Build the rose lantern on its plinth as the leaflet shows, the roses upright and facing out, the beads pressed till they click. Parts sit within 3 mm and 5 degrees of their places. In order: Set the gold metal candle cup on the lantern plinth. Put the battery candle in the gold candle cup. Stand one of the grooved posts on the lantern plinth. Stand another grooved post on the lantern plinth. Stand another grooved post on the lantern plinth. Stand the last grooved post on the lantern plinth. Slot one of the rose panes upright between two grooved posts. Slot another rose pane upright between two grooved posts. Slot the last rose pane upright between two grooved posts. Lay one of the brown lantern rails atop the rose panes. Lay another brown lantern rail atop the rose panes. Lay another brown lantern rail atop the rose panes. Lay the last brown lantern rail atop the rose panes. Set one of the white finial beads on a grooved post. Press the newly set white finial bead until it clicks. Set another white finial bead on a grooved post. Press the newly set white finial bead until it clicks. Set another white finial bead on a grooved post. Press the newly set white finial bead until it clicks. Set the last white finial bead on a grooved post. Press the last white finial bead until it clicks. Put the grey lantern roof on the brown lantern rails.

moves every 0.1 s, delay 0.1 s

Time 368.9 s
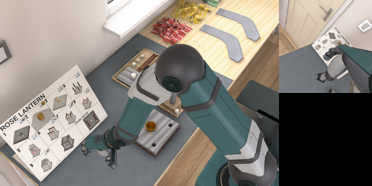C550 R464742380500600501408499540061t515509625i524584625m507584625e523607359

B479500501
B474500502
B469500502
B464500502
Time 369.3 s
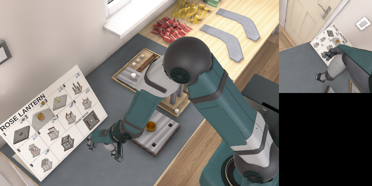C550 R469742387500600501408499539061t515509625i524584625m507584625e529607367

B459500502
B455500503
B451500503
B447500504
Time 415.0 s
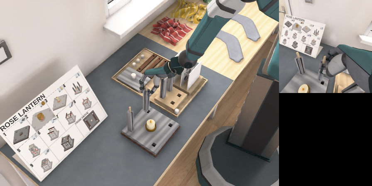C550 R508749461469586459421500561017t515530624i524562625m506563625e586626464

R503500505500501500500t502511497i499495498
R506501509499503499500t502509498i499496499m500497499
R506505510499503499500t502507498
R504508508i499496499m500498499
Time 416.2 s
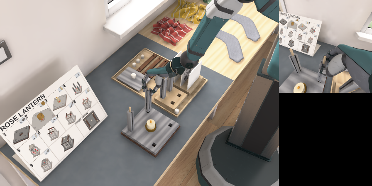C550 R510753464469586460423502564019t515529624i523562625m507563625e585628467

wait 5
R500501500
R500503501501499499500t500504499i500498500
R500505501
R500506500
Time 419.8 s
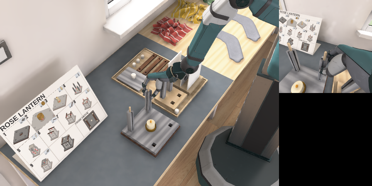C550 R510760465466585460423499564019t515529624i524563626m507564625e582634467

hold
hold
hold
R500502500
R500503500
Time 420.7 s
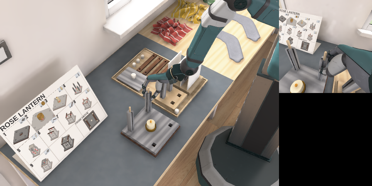C550 R510762465466585460423499564019t515529624i524563626m507564625e581636467

R500503500
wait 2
Rt500502500i500499500
Rt500499500i500499500m500499500
Rt500498500i500502500m500502500
Rt500496500i500505500m500505500
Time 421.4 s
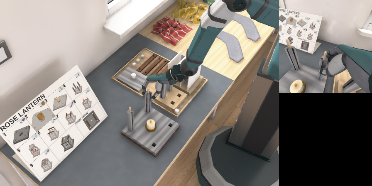C550 R510763465466585460423499564021t515528625i524563626m507564626e580637467

Rt500494500i500509500m500507500
Rt500496500i500506500
hold
hold
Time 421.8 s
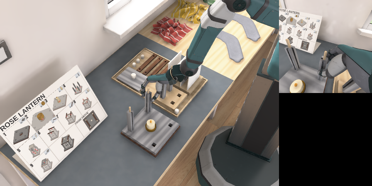C550 R510763465466585460423499564032t514523624i524571626m507571626e580637467

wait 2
R500494500
R501487500
R502475502
R505466507502500499500
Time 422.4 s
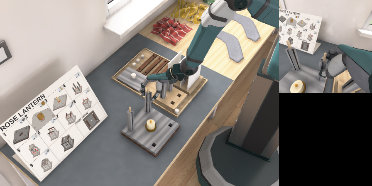C550 R510760465466585460423499564033t514523624i524571626m507571626e583633467

R515470519505499497500
R525480530508498495500
R530487537509498493500
R531490539509499492500
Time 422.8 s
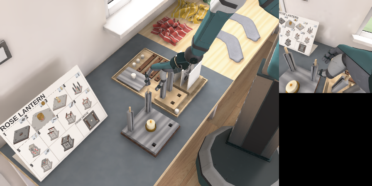C550 R518749474471590467422498562033t514523624i524571626m507571626e591621472

R532491540509499492500
R532492540508499492500
R530493537507499493500
R526496533506499493500
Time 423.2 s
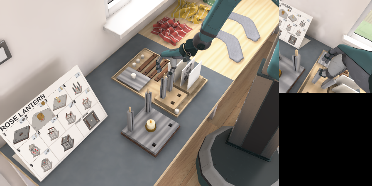C550 R531745491481596477421499561033t514523624i524571626m507571626e598614479

R518501523505499495500
R510505514
R504505506501500499500
hold
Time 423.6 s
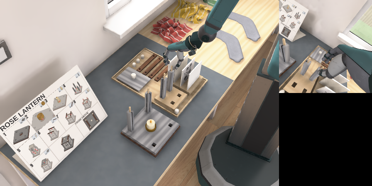C550 R538746499487598483420500560033t514523624i524571626m507571626e600614482

hold
hold
R500505501
R500511501500501500500
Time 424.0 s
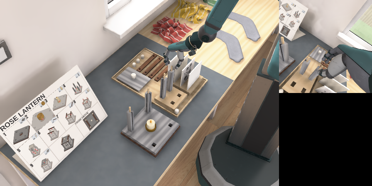C550 R538747499487598483420500560033t514523624i524571626m507571626e600614482

R501518501
R501523501
R500524500
R500521500t501506500i500492500m500494500
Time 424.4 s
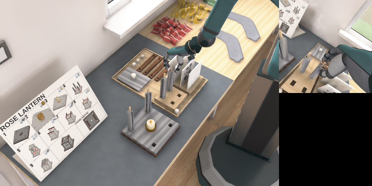C550 R538756500487598483420500561033t514523624i524571626m507571626e594621485

R500516500
R500510500t500506500i500492499m500494500
R500505500t500505500i500492499m500494500
Rt500499500i500498500m500494500
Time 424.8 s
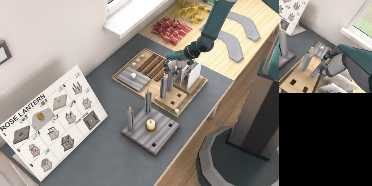C550 R538760500487598483420500561020t515529625i524562626m507564626e592625486

Rt500501500i500498500m500499500
Rt501507498i499497499m500499499
Rt501512497i499495498m499497498
Rt501514496i499494498m499495497
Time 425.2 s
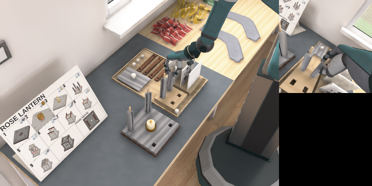C550 R538761500487598483421500561018t515529624i524561626m507563626e592625486

hold
Ri499493498m500494498
hold
hold
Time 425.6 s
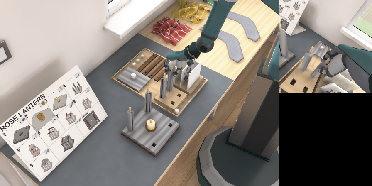C550 R538761500487598483421500561017t515530624i524561626m506562625e592625486

R501495500t501510497i499494498m500495498
R502489499t501508498i499495498m500496498
R506478498t501507499m500497499
R511470496t501507499i499496499
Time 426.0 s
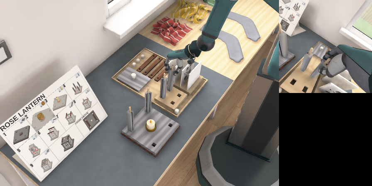C550 R539756499487598483421500561018t515529624i524561625m507562625e594621485

R515466495t501506499i499497500m499498500
R517468494
R513476495
R508485497m500498499
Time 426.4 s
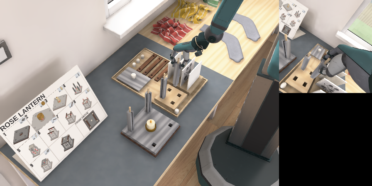C550 R545743497486598483421500561019t515529625i524562626m506563626e604610481

R503493498t500505499
hold
Ri500497499
R500500500
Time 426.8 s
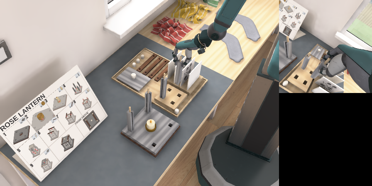C550 R546742497487598483421500561019t515528625i524561626m506563626e606608480

Rt501505499
B506500502
B516500504
B527500508
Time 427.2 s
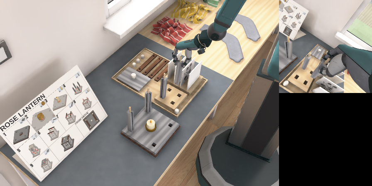C550 R545742494487598482420500560019t515528625i524561626m506563626e605608478

B538500511
B548501514
B556501516
B561501518
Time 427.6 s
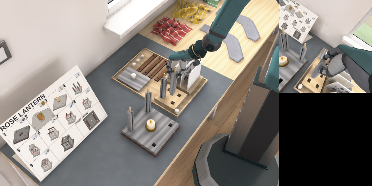C550 R535742472488598482418500557019t515528625i524561626m506563626e596608459

B566501518
B569501520
R500500499 B569501520
B568501520
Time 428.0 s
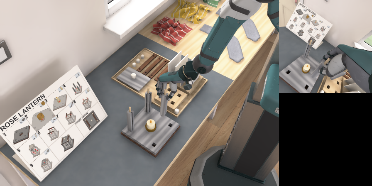C550 R523742440489598482415500553019t515528625i524561626m506563626e584608430

B564501519
B558501517
B551501515
B543501512
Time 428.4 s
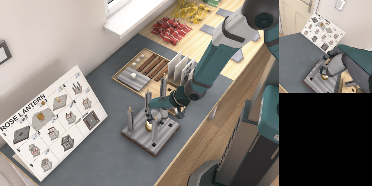C550 R514742410490598481412500548019t515528625i524561626m506563626e575608403

B532501509
B520500505
B509500501
hold
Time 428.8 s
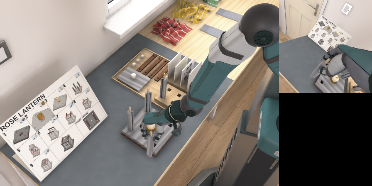C550 R511742399490598481411500546019t515528625i524561626m506563626e572608393

hold
hold
hold
R501502505500501500500
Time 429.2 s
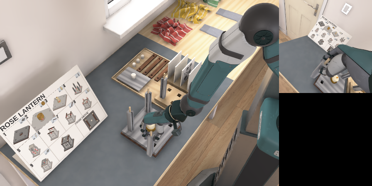C550 R511742399490598481411500547019t515528625i524561626m506563626e572608393

R503504512500503500500
R506508523499507500500
R509512532499509500500
R510515536499510500500
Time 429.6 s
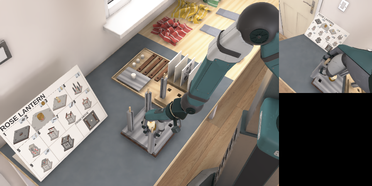C550 R513745408488597481416500554019t515528625i524561626m506563626e571611398

R510515535499510500500
R508514526499507500500
R505512517500504500500
R502509509
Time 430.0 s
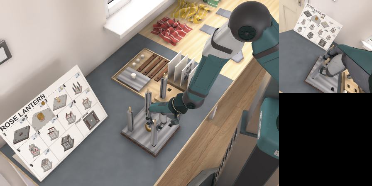C550 R515751418486597481422501562019t515528625i524561626m506563626e569615405

R501507504
hold
R501501501500500500500
hold
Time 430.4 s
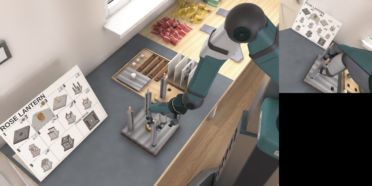C550 R516753419486597481422501563019t515528625i524561626m506563626e567617406

hold
R500502499
R500504499
R500506500
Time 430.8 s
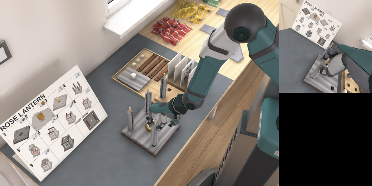C550 R516754419486597481422501563019t515528625i524561626m506563626e567617406

R500507501
R500508500
R500509500
R500508500
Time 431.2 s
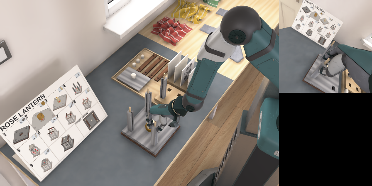C550 R516757419487597481422501563019t515528625i524561626m506563626e565620407

R500507500
hold
hold
hold
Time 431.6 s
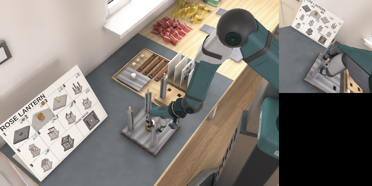C550 R516759419486597481422501563019t515528625i524561626m506563625e564622407

Rt500504499m500499499
Rt500501500i500499500m500499500
Rt500499500i500501500m500501500
Rt500497500i500503500m500503500
Rt500495500i500505500m500505500
Rt500494500i500509500m500507500
Rt500497500
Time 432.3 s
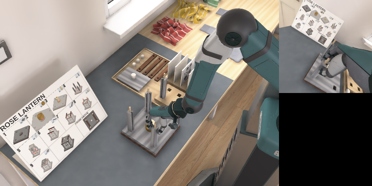C550 R516759419486597481422501563029t515523625i524567626m506568626e564622407

Ri500504500
Rt501501500
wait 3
R500494500
R500487500
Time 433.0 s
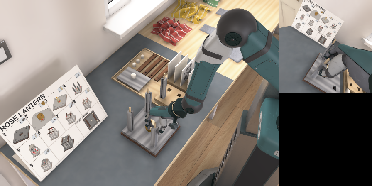C550 R516759419487597481422501563033t515523625i524571626m506571626e564621407

R500474501
R499464503501499499500
R493464513504496497500
R487471523508492495500
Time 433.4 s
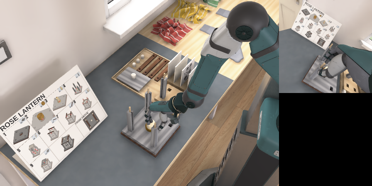C550 R515747420488598482421501562033t515523625i524571626m506571626e572611405

R484481528510490495500
R485487528509490495500
R490492521507492496500
R494495513505495497500
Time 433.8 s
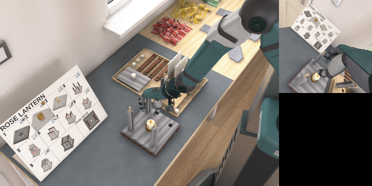C550 R509740431496600494414500551033t515523625i524571626m506571626e575609406

R497498506
hold
hold
hold
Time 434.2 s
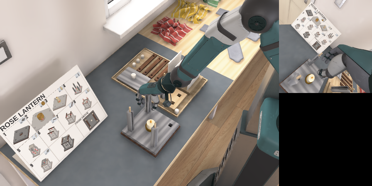C550 R508739434498600497412500548033t515523625i524571626m506571626e575610407

B496500495
R500500500500500500500 B485500481
R501500502 B470501462
Ri499499499 B458502447
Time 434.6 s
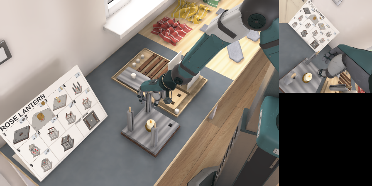C550 R512739446498600497415500552033t515523625i524571626m506571626e578610415

B453502443
R500500500 B457502447
B467501459
R499500498 B482501478
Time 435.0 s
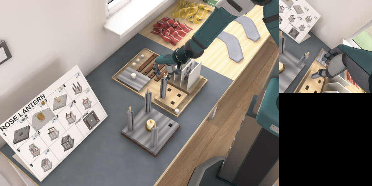C550 R528739480497600497424500565033t515523625i523570625m506571626e588610439

hold
R499500497
hold
hold
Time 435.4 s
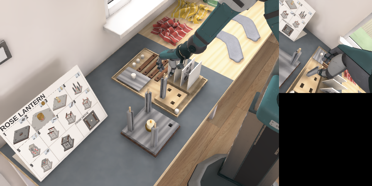C550 R529739481497600497424500565033t515523625i523570625m506571626e589610441

R500495503
R499493503501498499500
R498505509503496497500
R498521515504495496500
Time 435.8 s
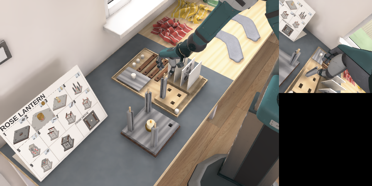C550 R529738483499600499423500563033t515523625i523570625m506571626e589610441

R498525514503496497500
R499519508502498499500
R501509502
R501503500
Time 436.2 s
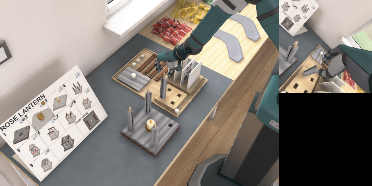C550 R529746487502600502420500560033t515523625i523570625m506571626e585616446

hold
hold
R500505500
R500511500
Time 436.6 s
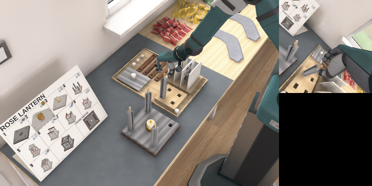C550 R528747487501600502420500560033t515523625i523570625m506571626e585616446

R499518500
R499523500499501500500
R500523500
R501520500t500507499i500496500m500494499
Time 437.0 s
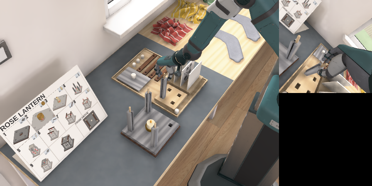C550 R528756487502600501421501561033t515523625i523570625m506571626e581623449

R500515500
R500511500m500495500
R500506500t500504500i500496500m500496500
Ri500496500m500496500
